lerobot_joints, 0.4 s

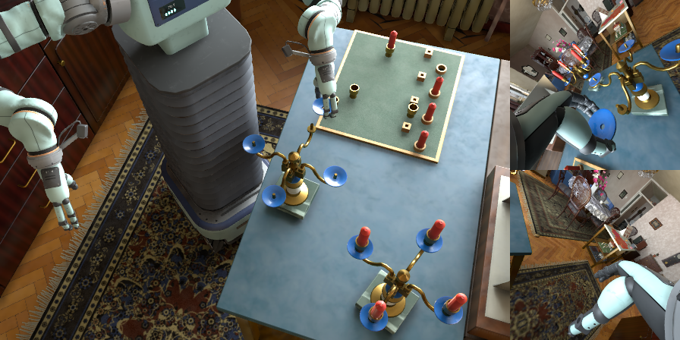R joints -29 90 31 125 84 -80 81, 360 -471 336, 0 0 -100, 90 -43 0, 81, tips 12 -8 104, 17 86 105, 4 87 105. L joints 22 33 -20 128 64 -111 64, 421 164 242, 3 -2 -100, -96 29 -3, 52, tips 13 -7 104, 20 -72 105, 5 -71 105. Torso joints 353. Base. Camera 986 -366 1258, -44 24 -87, 57 82 -6
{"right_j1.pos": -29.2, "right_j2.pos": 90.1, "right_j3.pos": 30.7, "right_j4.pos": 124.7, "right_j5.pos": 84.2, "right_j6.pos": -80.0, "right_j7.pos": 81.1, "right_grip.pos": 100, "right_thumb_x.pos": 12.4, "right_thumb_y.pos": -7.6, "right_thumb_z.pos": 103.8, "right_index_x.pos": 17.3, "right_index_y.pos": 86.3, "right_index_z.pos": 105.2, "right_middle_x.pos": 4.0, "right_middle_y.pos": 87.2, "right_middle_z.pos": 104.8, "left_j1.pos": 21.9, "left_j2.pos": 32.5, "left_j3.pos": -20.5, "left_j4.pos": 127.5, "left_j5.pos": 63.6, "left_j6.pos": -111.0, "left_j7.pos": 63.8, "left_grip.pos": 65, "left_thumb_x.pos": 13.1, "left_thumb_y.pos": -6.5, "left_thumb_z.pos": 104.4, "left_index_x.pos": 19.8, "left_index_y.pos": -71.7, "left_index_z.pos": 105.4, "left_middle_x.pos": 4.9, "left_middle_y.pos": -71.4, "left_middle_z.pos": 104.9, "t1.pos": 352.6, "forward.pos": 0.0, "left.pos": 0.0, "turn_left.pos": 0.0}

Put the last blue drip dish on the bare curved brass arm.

{"right_j1.pos": -29.3, "right_j2.pos": 90.1, "right_j3.pos": 30.8, "right_j4.pos": 124.9, "right_j5.pos": 84.2, "right_j6.pos": -80.1, "right_j7.pos": 81.3, "right_grip.pos": 100, "right_thumb_x.pos": 12.4, "right_thumb_y.pos": -8.1, "right_thumb_z.pos": 103.8, "right_index_x.pos": 17.3, "right_index_y.pos": 87.0, "right_index_z.pos": 104.7, "right_middle_x.pos": 3.9, "right_middle_y.pos": 87.0, "right_middle_z.pos": 104.8, "left_j1.pos": 27.7, "left_j2.pos": 26.9, "left_j3.pos": -25.8, "left_j4.pos": 123.9, "left_j5.pos": 60.9, "left_j6.pos": -113.9, "left_j7.pos": 68.4, "left_grip.pos": 47, "left_thumb_x.pos": 12.8, "left_thumb_y.pos": -10.8, "left_thumb_z.pos": 104.4, "left_index_x.pos": 19.7, "left_index_y.pos": -69.8, "left_index_z.pos": 105.4, "left_middle_x.pos": 4.9, "left_middle_y.pos": -69.3, "left_middle_z.pos": 104.6, "t1.pos": 352.9, "forward.pos": 0.1, "left.pos": -0.1, "turn_left.pos": 0.0}
